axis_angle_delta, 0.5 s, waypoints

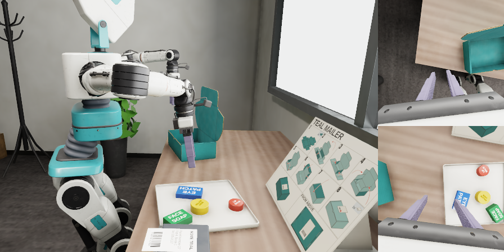R 359 -330 878, 14 -5 -99, -33 -95 0, 87. L 449 274 982, 1 -1 -100, -1 -100 1, 36. Base. Camera 57 -1207 1249, 30 92 -26, 95 -31 1

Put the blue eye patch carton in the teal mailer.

right position: -4.3 -8.0 -1.2; rotation: -0.14 -0.37 -0.92 7.7
left position: 0.1 0.0 0.0; rotation: 0.97 0.18 0.15 0.3
